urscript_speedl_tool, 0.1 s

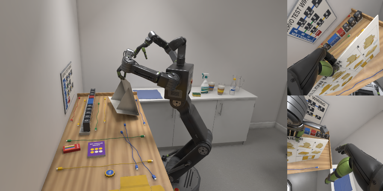R -19 327 1879, 0 100 0, -94 0 35, 96, tips 15 -12 123, 21 106 124, 4 106 125, -13 107 122, -28 104 102. L -157 481 1711, 27 96 -3, 96 -27 10, 0, tips 16 -41 124, 21 -54 126, 5 -51 125, -12 -48 122, -28 -49 109. Base. Camera 781, 1 35 94, 100 -3 0

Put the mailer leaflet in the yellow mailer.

speedl(in_tool([0.000, 0.000, 0.000, 0.00, 0.00, 0.00]), a=5) # right
rq_move(0) # right
set_thumb([0.000, 0.000, 0.000]) # right
set_index([0.000, 0.000, 0.000]) # right
set_middle([0.000, 0.000, 0.000]) # right
set_ring([0.000, 0.000, 0.000]) # right
set_little([0.000, 0.000, 0.000]) # right
speedl(in_tool([-0.005, 0.035, -0.131, 0.00, 0.00, 0.00]), a=5) # left
rq_move(255) # left
set_thumb([0.000, 0.000, 0.000]) # left
set_index([0.000, 0.000, 0.000]) # left
set_middle([0.000, 0.000, 0.000]) # left
set_ring([0.000, 0.000, 0.000]) # left
set_little([0.000, 0.000, 0.000]) # left
set_base([0.000, 0.000, 0.00])
